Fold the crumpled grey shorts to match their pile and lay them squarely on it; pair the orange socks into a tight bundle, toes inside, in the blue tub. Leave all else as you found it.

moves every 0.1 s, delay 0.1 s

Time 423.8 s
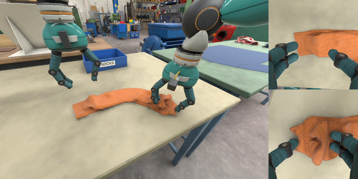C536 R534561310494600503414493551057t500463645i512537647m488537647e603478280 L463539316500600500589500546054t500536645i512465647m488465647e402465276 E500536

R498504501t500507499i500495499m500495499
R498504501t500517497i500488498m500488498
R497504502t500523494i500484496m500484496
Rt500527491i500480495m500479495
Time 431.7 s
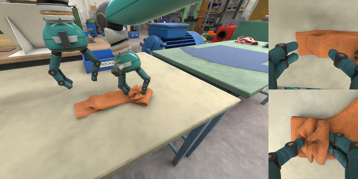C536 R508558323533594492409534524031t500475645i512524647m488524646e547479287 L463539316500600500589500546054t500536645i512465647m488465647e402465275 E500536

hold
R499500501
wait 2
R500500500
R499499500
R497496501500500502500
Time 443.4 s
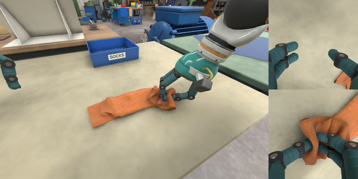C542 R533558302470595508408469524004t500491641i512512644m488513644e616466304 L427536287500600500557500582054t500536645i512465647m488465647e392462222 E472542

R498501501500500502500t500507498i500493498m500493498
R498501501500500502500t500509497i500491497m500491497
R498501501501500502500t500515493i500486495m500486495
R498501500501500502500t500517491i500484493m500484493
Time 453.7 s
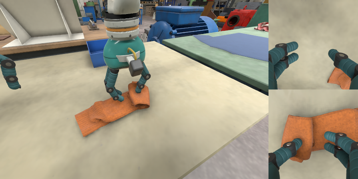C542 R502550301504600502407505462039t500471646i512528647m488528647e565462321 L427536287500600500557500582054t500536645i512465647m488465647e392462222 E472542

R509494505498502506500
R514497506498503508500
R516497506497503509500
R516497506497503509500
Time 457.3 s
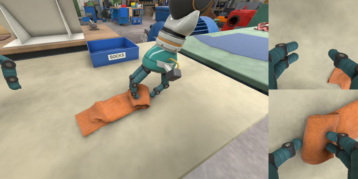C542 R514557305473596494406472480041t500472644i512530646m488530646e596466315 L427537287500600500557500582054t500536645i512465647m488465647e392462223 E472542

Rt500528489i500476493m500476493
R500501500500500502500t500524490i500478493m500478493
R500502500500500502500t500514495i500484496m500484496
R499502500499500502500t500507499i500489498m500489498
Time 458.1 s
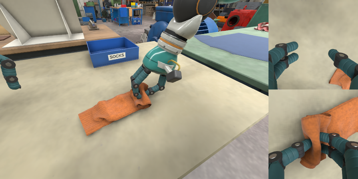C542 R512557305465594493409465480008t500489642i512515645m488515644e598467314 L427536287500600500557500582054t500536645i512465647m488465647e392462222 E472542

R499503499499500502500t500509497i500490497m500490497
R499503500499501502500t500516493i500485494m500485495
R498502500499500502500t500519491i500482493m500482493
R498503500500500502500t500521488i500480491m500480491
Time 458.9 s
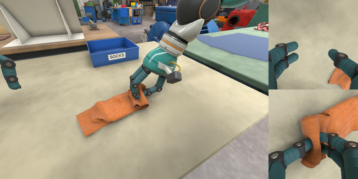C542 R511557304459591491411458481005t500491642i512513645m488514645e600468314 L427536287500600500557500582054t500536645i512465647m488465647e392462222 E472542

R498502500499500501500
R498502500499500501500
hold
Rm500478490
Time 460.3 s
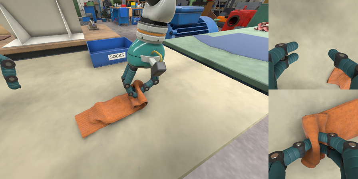C542 R509553304490599498404490473005t500491642i512512645m488513645e581464319 L427536287500600500557500582054t500536645i512465647m488465647e392462222 E472542

R493497497505497485500i500480491
R493497496505496485500
R494497496505496486500t500523487
R494498497505497486500
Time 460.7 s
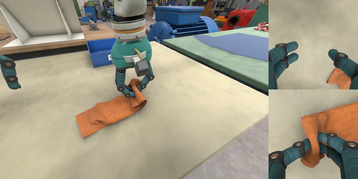C542 R506551303512599505406513468004t500490642i512512645m488513645e564462321 L427536287500600500557500582054t500536645i512465647m488465647e392462222 E472542

R494498496504497486500
R493497496505497486500
R494498497505497485500
R494498497505497485500t500524486
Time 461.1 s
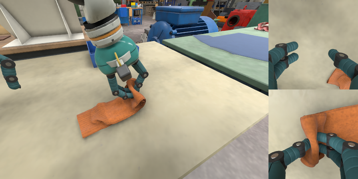C542 R504550301532594513413534466004t500490643i512511645m488512645e548462319 L427536287500600500557500582054t500536645i512465647m488465647e392462222 E472542

R493501496505496487500
R492503495505495488500i500481491m500480491
R492504495505495489500
R492504495506496489500
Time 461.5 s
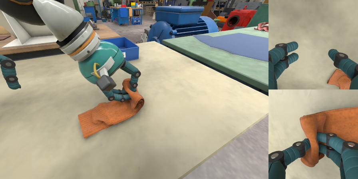C542 R502549300548584523423554465004t500490643i512511645m488512645e534464314 L427536287500600500557500582054t500536645i512465647m488465647e392462222 E472542

R493505495506496489500e470507483
R493505495505495489500e469503481
R493504496503496493500e476499484
R493503496502497497500e484498488
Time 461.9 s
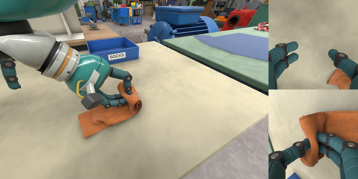C542 R499551298560573533436568465004t500490643i512511645m488511645e521467306 L427536287500600500557500582054t500536645i512465647m488465647e392462222 E472542

R494503497501497498500i500481491e489500492
R494504497e491503493
R494504497500498499500m500480491
R494502497501498499500
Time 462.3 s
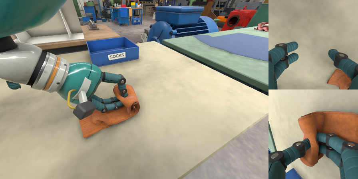C542 R496552297561570537440571464004t500490643i512510645m488511645e515467302 L427536287500600500557500582054t500536645i512465647m488465647e392462223 E472542

R494504496501497498500
R494503496
R496502498501499499500
hold
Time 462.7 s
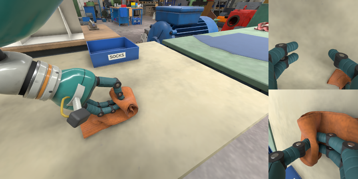C542 R493553296561569539442573463004t500490643i512510645m488511645e512469299 L427536287500600500557500582054t500536645i512465647m488465647e392462222 E472542

hold
hold
R499499499498500503500
R498499499496500506500m500481491
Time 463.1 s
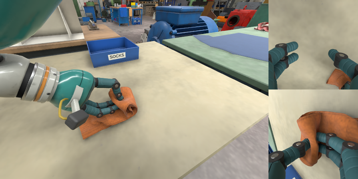C542 R493554296561568540443573463004t500490643i512510645m488511645e511469299 L427536287500600500557500582054t500536645i512465647m488465647e392462222 E472542

R498499499495500507500t500518491i500487494m500486494
R497499498495500507500t500503499i500498499m500497499
R497499498495500508500t500493502i500506501m500505501
R497499498495500508500t500490503i500508502m500508502
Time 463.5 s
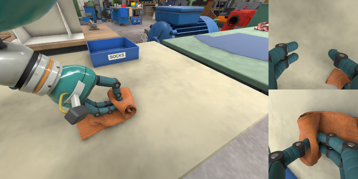C542 R492553295555576535436565458005t500489643i512511645m488512645e515467302 L427536287500600500557500582054t500536645i512465647m488465647e392462222 E472542

R498498498495500508500t500489502i500509501m500509501
R498498499495500508500t500491501
R498498499495500509500
R498498499494500509500i500503500m500503500
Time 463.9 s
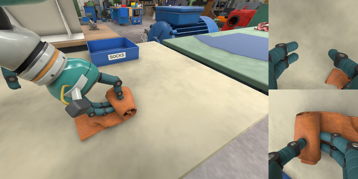C542 R491553294545584529429554454025t500478646i512520646m488520647e521464307 L427536287500600500557500582054t500536645i512465647m488465647e392462222 E472542

R498498499494500509500
R498499499494500509500t500497500i500504500m500504500
R498499499494500509500
R498498499494500509500t500497500i500504500m500504500e518495509
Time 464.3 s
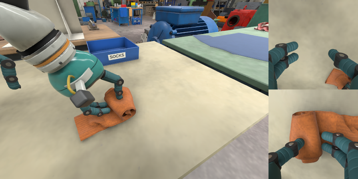C542 R489552293533592522423539450031t500475646i512523647m488523647e529463311 L427536287500600500557500582054t500536645i512465647m488465647e392462222 E472542

R498498499494500509500t500497500i500503500m500503500
R498499499495500509500
R498501499495500508500
R498502499495500508500
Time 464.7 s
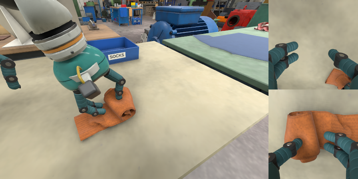C542 R488552292520597513419524447039t500471646i512527647m488527647e536461315 L427536287500600500557500582054t500536645i512465647m488465647e392462222 E472542

R498503499495500508500
R498503499495500507500
R498503499495500507500
R498503499496500507500
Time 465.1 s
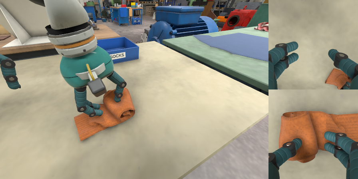C542 R487553292509599506417511446040t500470646i512528647m488528647e543463317 L427536287500600500557500582054t500536645i512465647m488465647e392462222 E472542

R499502500t500501499
hold
hold
hold
R500496500499500501500
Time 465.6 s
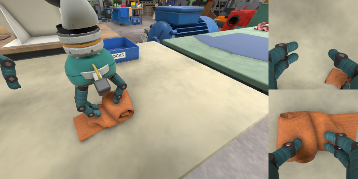C542 R486554291503600503416504445039t500471645i512528647m488528647e547464318 L427536287500600500557500582054t500536645i512465647m488465647e392462222 E472542

R500490500
R501487500499500502500
R501487500t500500501
R500487501499500501500
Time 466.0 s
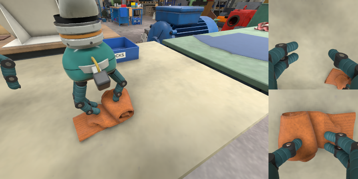C542 R487550291502600501416502445039t500471645i512528647m488528647e549462319 L427536287500600500557500582054t500536645i512465647m488465647e392462222 E472542

R501488501499500502500t500495500i500505500m500505500
R507492504497501504500t500493500i500508500m500508500
R512495507496501507500i500507500m500507500
R515497508495501508500e534498503
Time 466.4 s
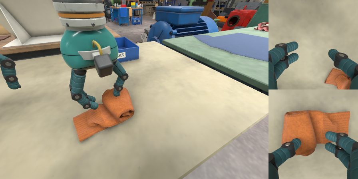C542 R488545292498600499416498446046t500468645i512531647m488531647e554460320 L427536287500600500557500582054t500536645i512465647m488465647e392462223 E472542

R515497509495502508500
R515498509495502508500
R515498508495502508500
R515498508495502508500
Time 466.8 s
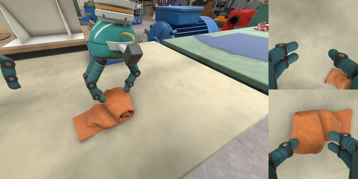C542 R494544295486599492416484449053t500464646i512535647m488535647e569460321 L427536287500600500557500582054t500536645i512465647m488465647e392462222 E472542

R513497508496501508500
R508498505
R503500502499500501500
hold
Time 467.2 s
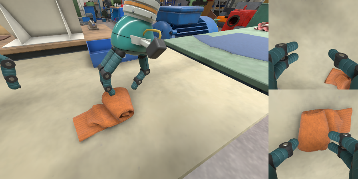C542 R499543298476596487417473451053t500464646i512535647m488535647e581460319 L427536287500600500557500582054t500536645i512465647m488465647e392462222 E472542

hold
R501506501499501502500t500499500i500501500m500501500
R501513502498502504500
R501517503498503504500
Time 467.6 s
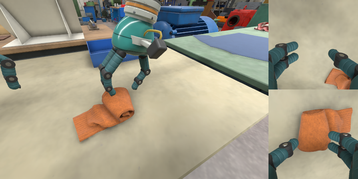C542 R499544298475596486417471452053t500464646i512535647m488535647e582461319 L427536287500600500557500582054t500536645i512465647m488465647e392462222 E472542

R501516503498503504500
R501513502
R501511501
R500511500
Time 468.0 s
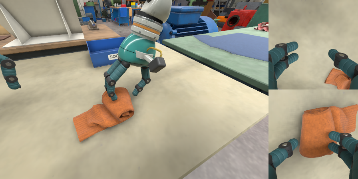C542 R499551299470594484417466456055t500464646i512536647m488536647e585466319 L427536287500600500557500582054t500536645i512465647m488465647e392462222 E472542

R499511500
R500511500
R500510500e497503500
R500506500
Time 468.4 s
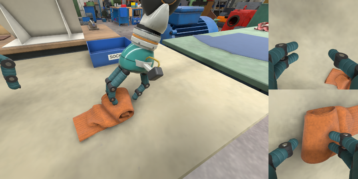C542 R499555299470594484417466456055t500464646i512536647m488536647e584469319 L427536287500600500557500582054t500536645i512465647m488465647e392462222 E472542

R500504500
hold
Rt500498501
Rt500497501
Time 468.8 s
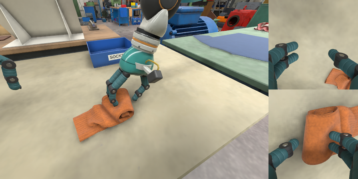C542 R499557299470594485417466456054t500465645i512536647m488536647e583469319 L427537287500600500557500582054t500536645i512465647m488465647e392463223 E472542

Rt500500501i500499500m500499500
R498504499499500502500t500506499i500495499m500495499
Rt500513498i500490499m500489499
R498503499498500502500t500523494i500482496m500481496
R498501499499500502500t500522493i500480496m500480496
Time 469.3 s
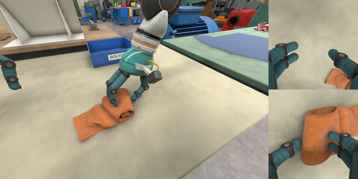C542 R499557299469594484417465456044t500471644i512533646m488532646e583469319 L427537287500600500557500582054t500536645i512465647m488465647e392463223 E472542

R498500499499500502500t500522492i500479495m500480495
Rt500510498i500488498m500488498
R499501499499500501500t500503502i500494500m500494500
R499501499499500501500t500500502i500496500m500495500
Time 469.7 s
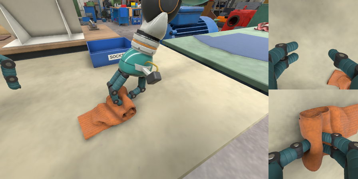C542 R498557299467593482418463457012t500489640i512518644m488518644e584470319 L427536287500600500557500582054t500536645i512465647m488465647e392462222 E472542

R499501499499500502500t500497502i500499501m500499500
R499501499t500493502i500502501m500502501
R498501499500500501500t500492503i500503502m500503502
R498501499499500501500t500497502i500502501m500501501
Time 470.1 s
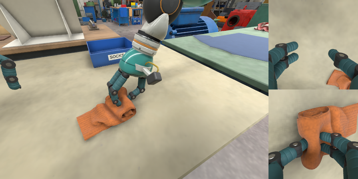C542 R497557298465592481419460457018t500483643i512519645m488519645e585470318 L427537287500600500557500582054t500536645i512465647m488465647e392462222 E472542

R498501499499500501500t500504500i500497500m500497500
R498501499499500501500t500514495i500491497m500490497
R498501499t500522490i500483494m500483494
R498501499500500502500t500527486i500478491m500478491
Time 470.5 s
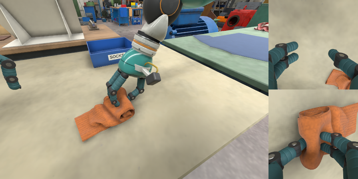C542 R496557298463591480420458458018t500483644i512519646m488519646e585471318 L427537287500600500557500582054t500536645i512465647m488465647e392462222 E472542

R498501499500500502500t500524487i500479491m500478491
R499501499499500501500i500479491
R499501499499500501500t500523487
R498501499499500501500m500479491
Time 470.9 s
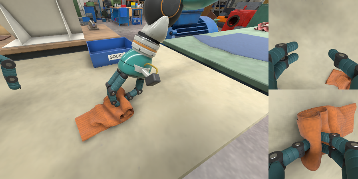C542 R496557297461590480421456458010t500489642i512516645m488516645e585472318 L427537287500600500557500582054t500536645i512465647m488465647e392462222 E472542

R498501499499500501500
hold
R498501499500500501500
R498500499500500502500
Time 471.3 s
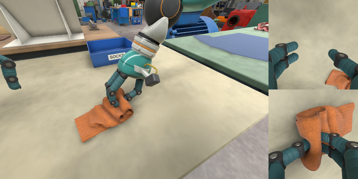C542 R495557297460589478421454458009t500489642i512515645m488516645e586472318 L427537287500600500557500582054t500536645i512465647m488465647e392462222 E472542

hold
hold
R500501500
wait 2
R498499499502499494500
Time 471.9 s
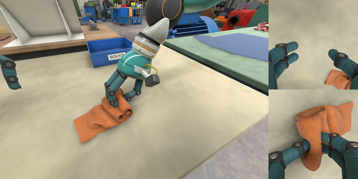C542 R495557297458588478422453458009t500489642i512515645m488516645e586472318 L427537287500600500557500582054t500536645i512465647m488465647e392462222 E472542

R497496498505499489500
R496495497507499487500
R496495497507500487500
R497494497506500487500
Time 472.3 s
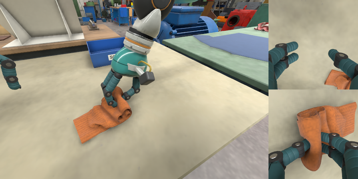C542 R494555296469594484418465455009t500489642i512515645m488516645e579470320 L427537287500600500557500582054t500536645i512465647m488465647e392462222 E472542

R497494498506500487500
R496495498507499487500
R496495497507499488500m500479491
R496496497507499487500e464489499
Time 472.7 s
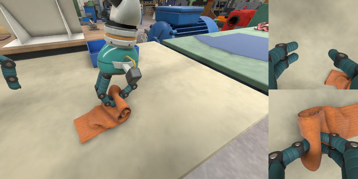C542 R493553296487599493413486452009t500489643i512515645m488515645e566466321 L427537287500600500557500582054t500536645i512465647m488465647e392462222 E472542

R496497496507499487500i500480492
R494498496507499487500t500524487
R494497496507499487500
R495498497508499486500
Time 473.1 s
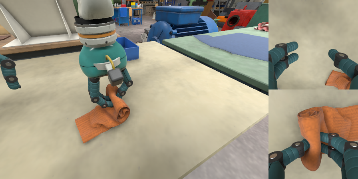C542 R491551295506600504413507450009t500488643i512514645m488515645e551462319 L427536287500600500557500582054t500536645i512465647m488465647e392462222 E472542

R496498497508499486500t500525486i500480491
R495498496507500487500m500479491
R495498496507500487500t500526485
R495498497507499487500
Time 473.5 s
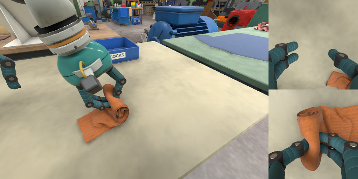C542 R490550294525596515417529452009t500487643i512513645m488514645e536461315 L427536287500600500557500582054t500536645i512465647m488465647e392462223 E472542

R495499496507499487500
R494501495507498488500
R493501495507498489500
R493502495507498489500
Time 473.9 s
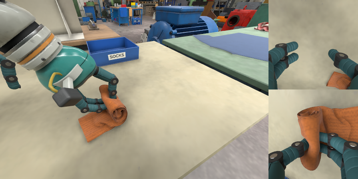C542 R488550292542587525425549455009t500487644i512513645m488514645e522463308 L427536287500600500557500582054t500536645i512465647m488465647e392462223 E472542

R493503494507499489500
R493503494507499489500
R493502495506498490500
R494502495504498493500
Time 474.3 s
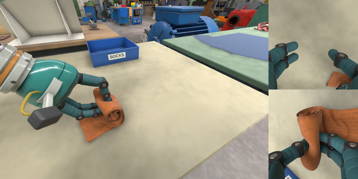C542 R485550290554576535435564459008t500487644i512513645m488513645e511467299 L427536287500600500557500582054t500536645i512465647m488465647e392462223 E472542

R494503496502499496500e488503487
R494503496e490500488
R493503496501499499500e490499488
R493502496501499499500e490499488
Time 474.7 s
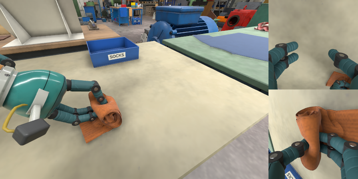C542 R483551289559571539441571461008t500487644i512513645m488513645e505469292 L427536287500600500557500582054t500536645i512465647m488465647e392462222 E472542

R494503495501500498500e490501488
R493502496501500498500
R494503496501499499500
hold
